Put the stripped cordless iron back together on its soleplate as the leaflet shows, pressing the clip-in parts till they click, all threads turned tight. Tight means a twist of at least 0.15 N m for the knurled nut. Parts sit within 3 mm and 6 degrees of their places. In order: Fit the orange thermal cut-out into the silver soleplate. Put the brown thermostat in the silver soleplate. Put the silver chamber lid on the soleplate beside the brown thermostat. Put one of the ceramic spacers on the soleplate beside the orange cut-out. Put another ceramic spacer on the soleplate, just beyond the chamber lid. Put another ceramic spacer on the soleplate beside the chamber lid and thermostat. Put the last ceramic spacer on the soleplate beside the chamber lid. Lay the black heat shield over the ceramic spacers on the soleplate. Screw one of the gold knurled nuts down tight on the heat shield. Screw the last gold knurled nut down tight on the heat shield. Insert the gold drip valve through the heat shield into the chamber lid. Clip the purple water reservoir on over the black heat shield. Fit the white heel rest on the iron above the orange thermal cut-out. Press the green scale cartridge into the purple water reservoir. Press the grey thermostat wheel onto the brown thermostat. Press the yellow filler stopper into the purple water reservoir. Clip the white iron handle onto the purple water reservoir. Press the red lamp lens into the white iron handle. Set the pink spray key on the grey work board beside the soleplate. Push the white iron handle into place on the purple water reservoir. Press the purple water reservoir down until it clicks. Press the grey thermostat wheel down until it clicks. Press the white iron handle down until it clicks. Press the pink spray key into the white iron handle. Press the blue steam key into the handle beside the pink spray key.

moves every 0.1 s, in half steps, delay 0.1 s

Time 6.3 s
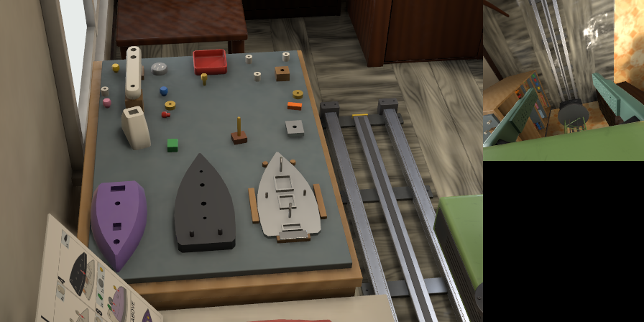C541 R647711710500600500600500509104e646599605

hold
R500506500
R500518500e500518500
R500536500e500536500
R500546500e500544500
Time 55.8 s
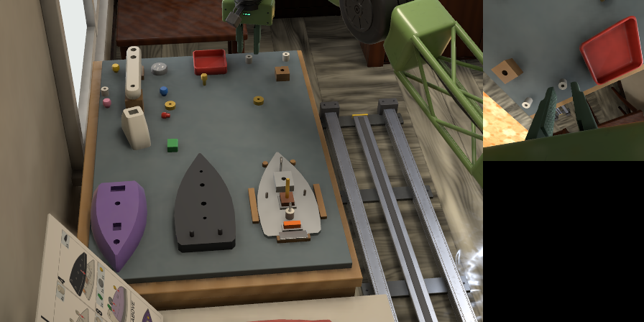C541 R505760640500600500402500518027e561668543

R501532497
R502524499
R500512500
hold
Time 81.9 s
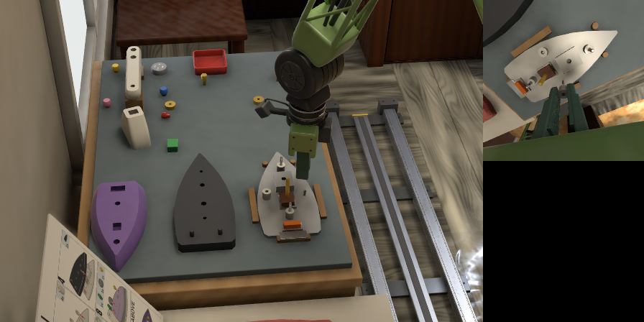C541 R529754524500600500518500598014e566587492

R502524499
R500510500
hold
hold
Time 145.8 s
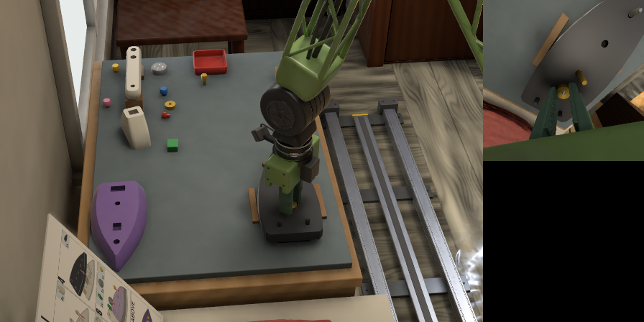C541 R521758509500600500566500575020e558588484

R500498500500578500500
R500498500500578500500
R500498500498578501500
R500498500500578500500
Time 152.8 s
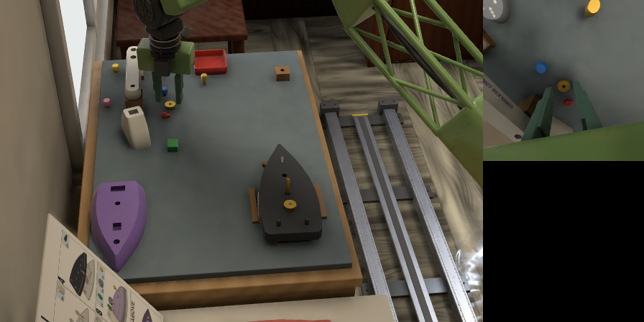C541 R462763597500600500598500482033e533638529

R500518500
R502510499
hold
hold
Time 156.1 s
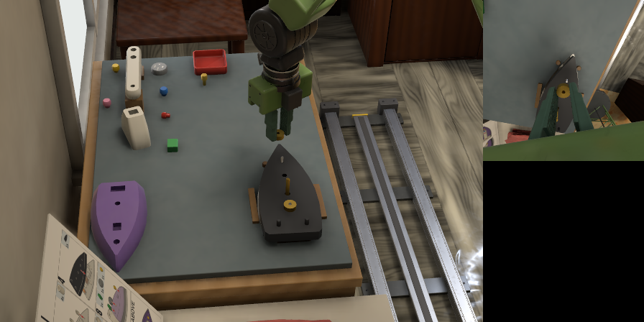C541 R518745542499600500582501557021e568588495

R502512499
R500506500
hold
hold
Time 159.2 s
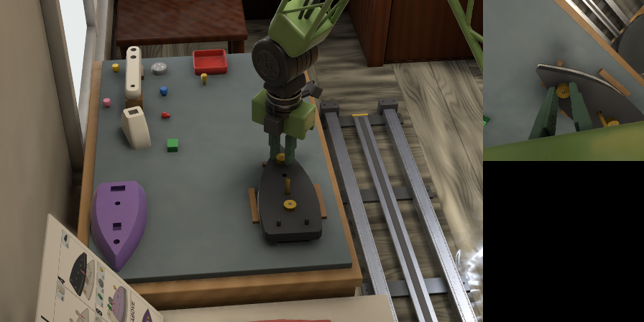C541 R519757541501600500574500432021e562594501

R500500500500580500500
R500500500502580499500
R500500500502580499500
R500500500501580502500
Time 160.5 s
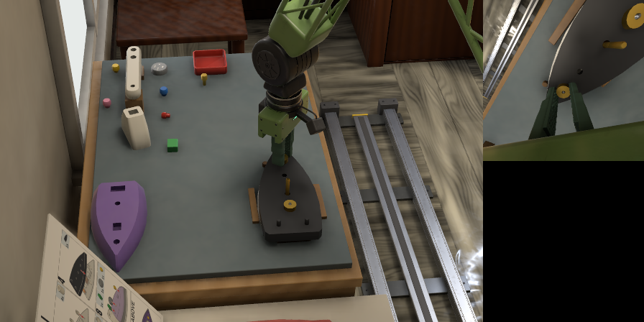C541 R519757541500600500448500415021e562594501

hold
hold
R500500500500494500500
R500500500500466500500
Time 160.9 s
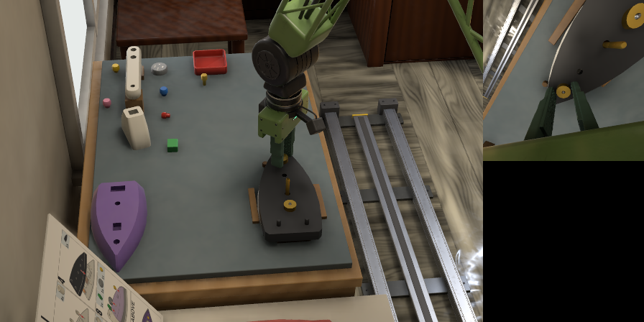C541 R519757541500600500448500414028e562594501

R500500500500438500500
R500500500500426500500
R500500500500422500500
R500500500500422500500
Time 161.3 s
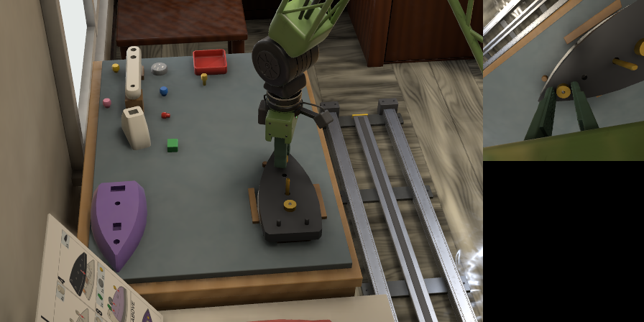C541 R519757541500600500493500400028e562594501

R500500500500422500500
R500500500500422500500
R500500500500422500500
R500500500500422500500
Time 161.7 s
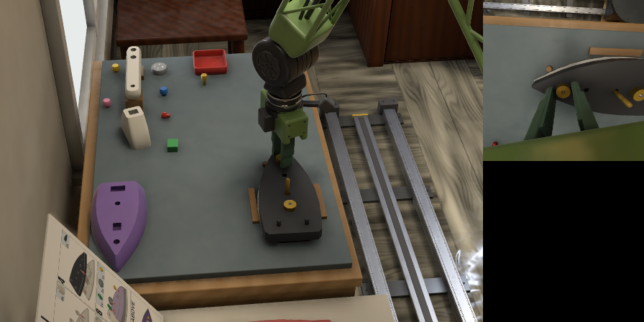C541 R519757541500600501551500414028e562594501

R501500502499422498500
R501500502499422498500
R500500500500422500500
R499500498498422501500
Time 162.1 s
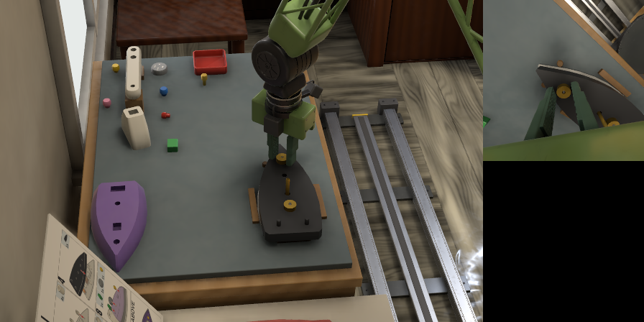C541 R519757542501600501591500458028e562594501

R500500500498422501500
R501500502500422500500
R500500500500422500500
R499500498500422500500
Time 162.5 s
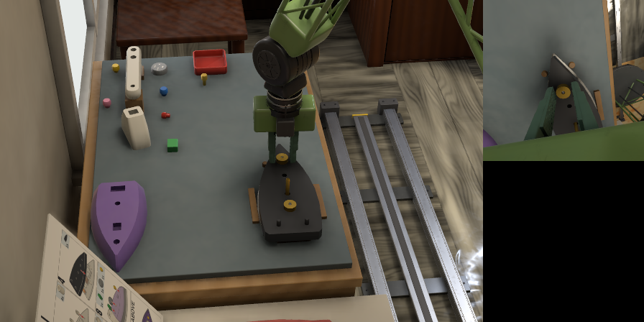C541 R520757542500600500599500517028e562594501

R500500500500424500500
R500500500500424500500
R500500500499422498500
R500500500499422498500
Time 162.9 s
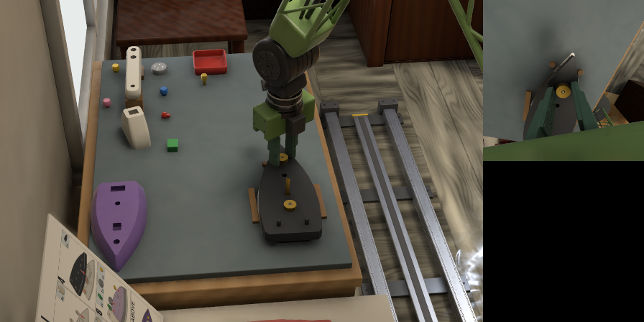C541 R519757542500600500572500570028e562594501

R500500500500422500500
R500500500500422500500
R500500500500422500500
R500500500500422500500
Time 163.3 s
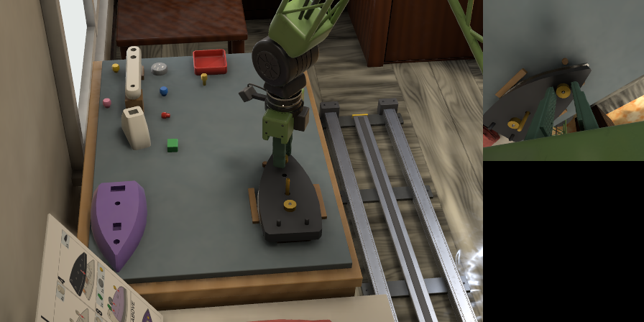C541 R519757541501600500519499598028e562594501

R500500500500422500500
R500500500500422500500
R500500500500422500500
R500500500500422500500
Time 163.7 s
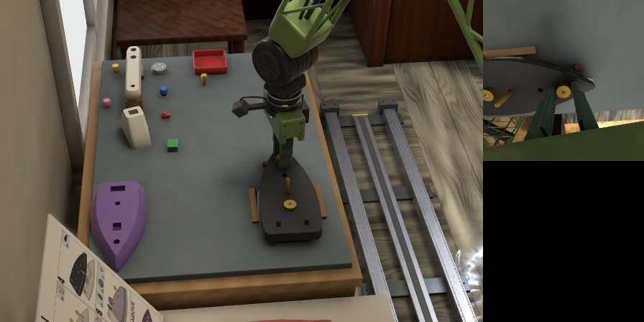C541 R519757541500600501460500592028e562594501

R500500500499422498500
R500500500499422498500
R500500500500422500500
R500500500500424500500
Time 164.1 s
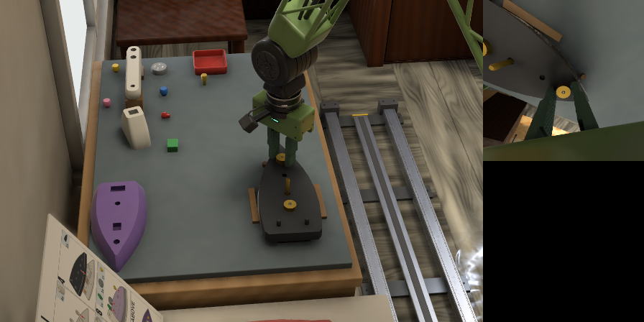C541 R519757541501600501415500553028e562594501

R500500500500424500500
R500500500498422501500
R500500500498422501500
R500500500500422500500
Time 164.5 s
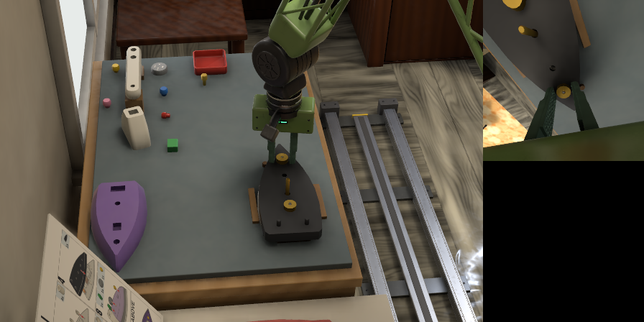C541 R519757541500600500400500496028e562594501

R500500500500422500500
R500500500500428500500
R500500500500456500500
hold
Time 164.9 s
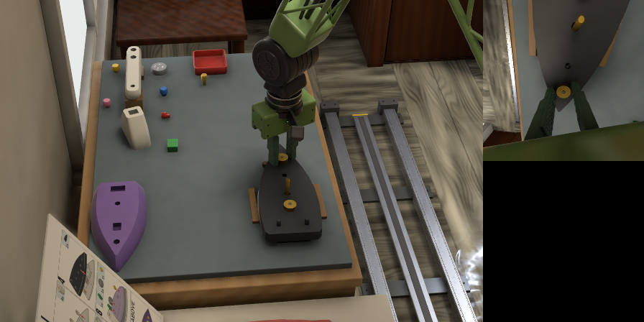C541 R519757541500600500417500444028e562594501

R500500500500498500500
R500500500500500500485
R500500500
hold
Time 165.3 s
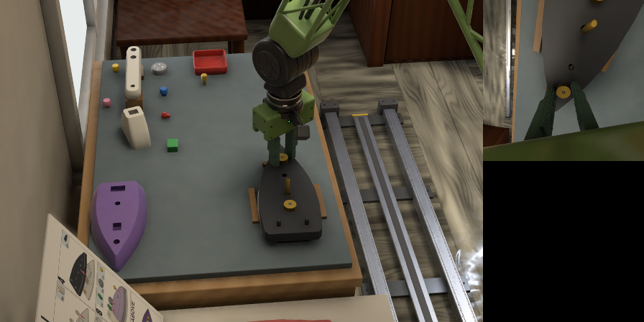C541 R519757541500600500419500442023e562594501

hold
hold
hold
R500500500500500500490
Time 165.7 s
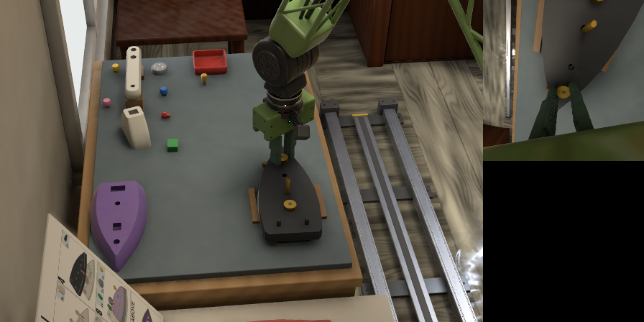C541 R519757541500600500418500442021e562594501

hold
hold
hold
hold
R500500500500534500500
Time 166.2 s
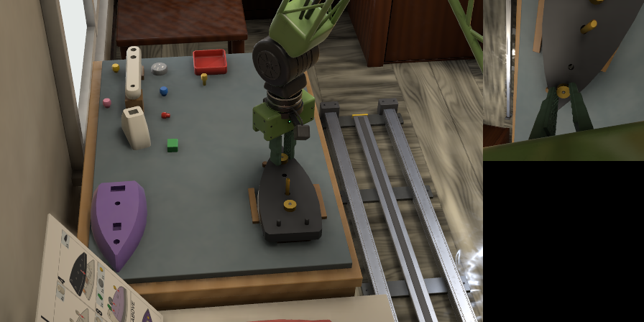C541 R519757541500600500418500442021e562594501

R500500500500566500500
R501500502500576500500
R501500502500578500500
R500500500502578499500
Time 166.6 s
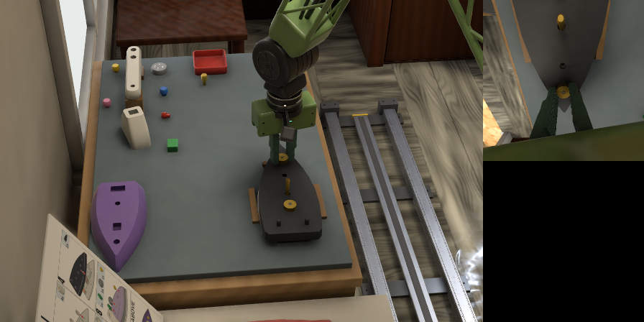C541 R519757541500600500401500486020e562594501

R500500500502578499500
R500500500500578500500
R501500502500578500500
R501500502500580500500
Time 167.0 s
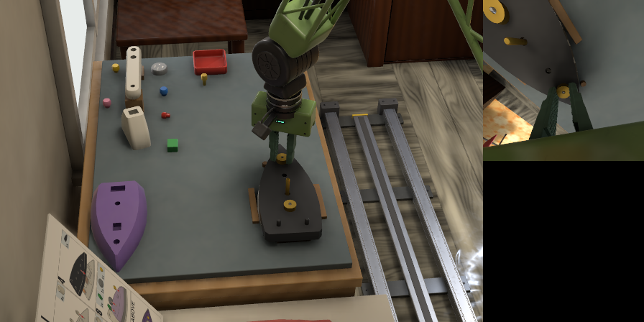C541 R519757541500600500411500545020e562594501

R500500500500580500500
R500500500500580500500
R500500500500580500500
R501500502500578500500
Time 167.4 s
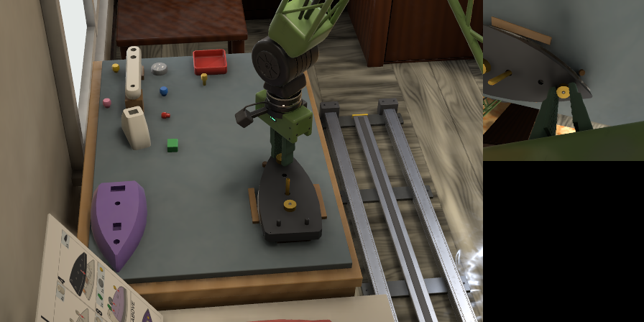C541 R519757541500600500453500588020e562594501

R501500502500578500500
R500500500502578499500
R500500500502578499500
R500500500500578500500
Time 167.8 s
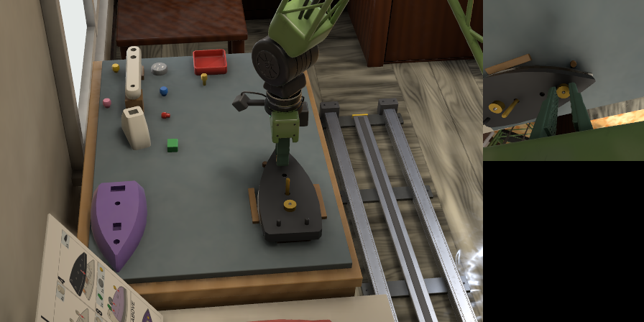C541 R519757542501600500511500599020e561594501

R500500500500578500500
R500500500502578499500
R500500500503578501500
R500500500501578502500
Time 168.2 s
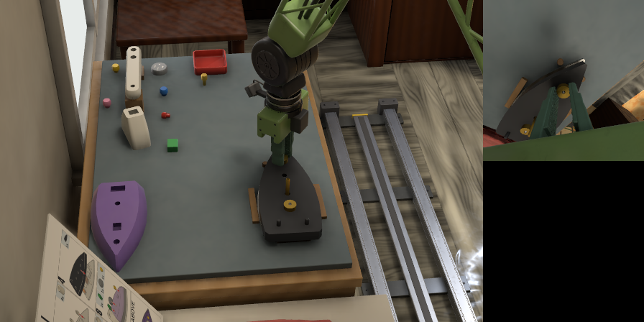C541 R519757542501600500566499575020e562594501

R500500500500578500500
R500500500500578500500
R500500500500578500500
R500500500500580500500
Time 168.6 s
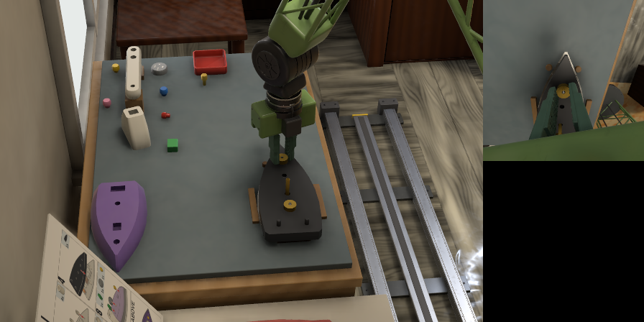C541 R519757542500600500597500525020e562594501

R500500500500580500500
R500500500500580500500
R500500500502578499500
R500500500502578499500
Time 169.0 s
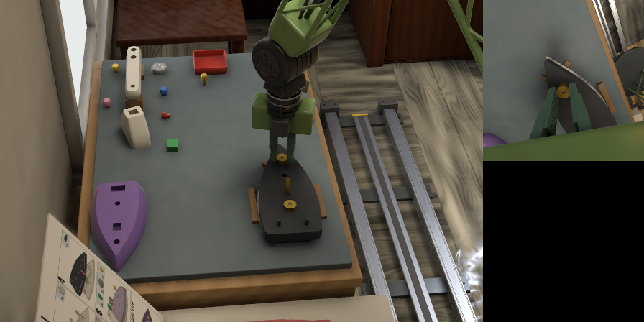C541 R519757542500600500593500464020e561594501

R500500500500578500500
R500500500500578500500
R500500500500578500500
R500500500500578500500
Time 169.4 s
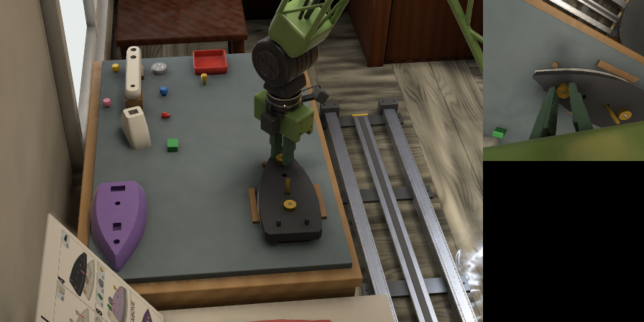C541 R519757542501600500556500417020e562594501

R500500500502578499500
R500500500502578499500
R500500500500578500500
R500500500501578502500
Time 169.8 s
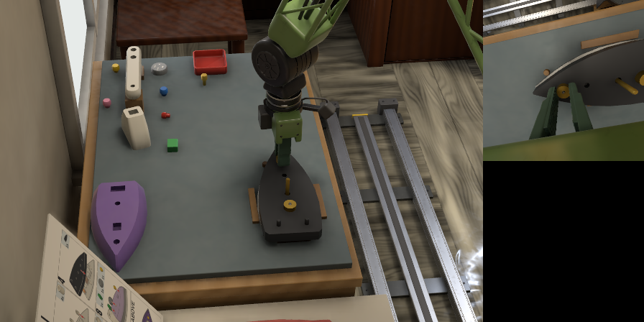C541 R519757541501600500500500400020e561594501

R500500500503578501500
R500500500502568499500
R500500500500538500500
hold
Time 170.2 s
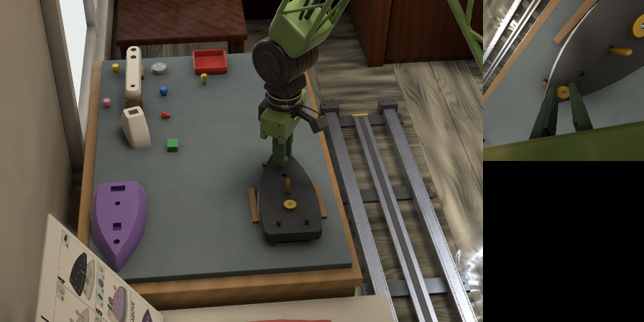C541 R519757541500600500449500414020e562594501

hold
R500500500500500500510
R500500500500500500508
hold
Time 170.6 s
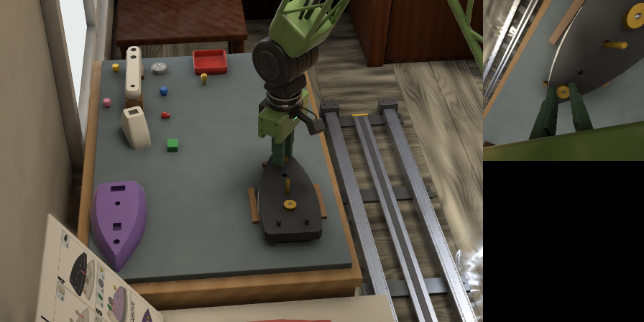C541 R519757541500600500448500415028e562594501

hold
R500500500500490500500
R500500500500460500500
R500500500500432500500
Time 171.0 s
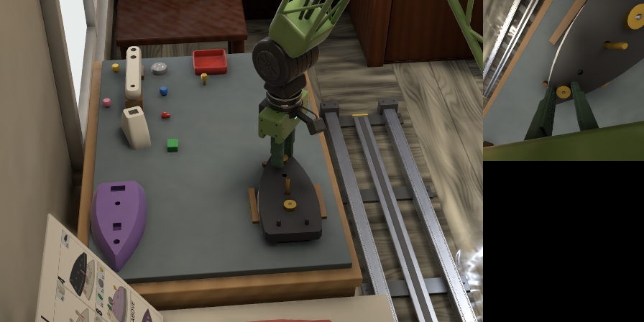C541 R519757541500600500454500411028e562594501

R500500500500422500500
R500500500500422500500
R500500500500422500500
R500500500500422500500
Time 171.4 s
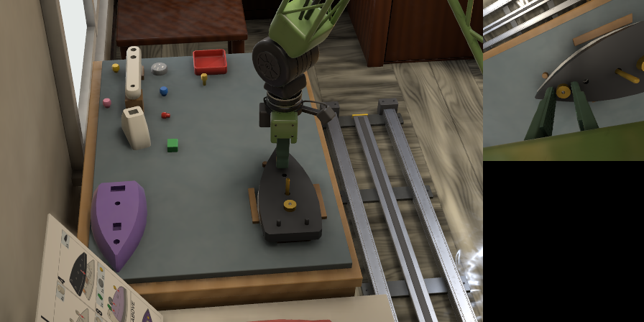C541 R519757541500600500511500401028e562594501

R500500500500422500500
R501500502500422500500
R499500503500422500500
R498500501500420500500
